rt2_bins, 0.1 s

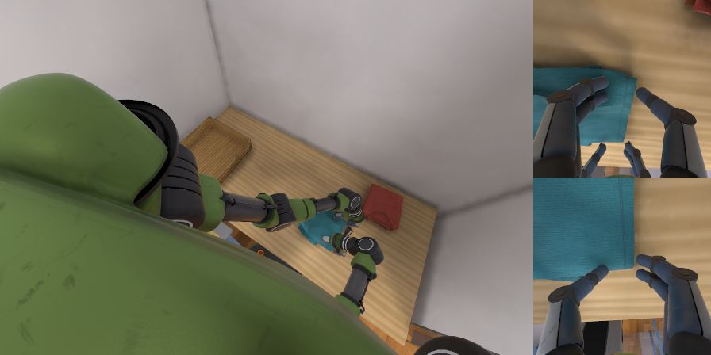R 338 -171 39, 0 0 -100, -1 -100 0, 38, tips 0 -28 145, 12 27 146, -12 27 146. L 484 -174 39, 0 0 -100, -1 -100 0, 38, tips 0 28 145, 12 -27 147, -12 -27 146. Base. Camera 86 33 960, 38 25 -89, 55 -84 0

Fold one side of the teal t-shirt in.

0 129 129 126 127 126 128 177 128 128 128 128 128 128 128 128 128 127 128 126 128 128 128 177 128 128 128 128 128 128 128 128 128 128 128 128
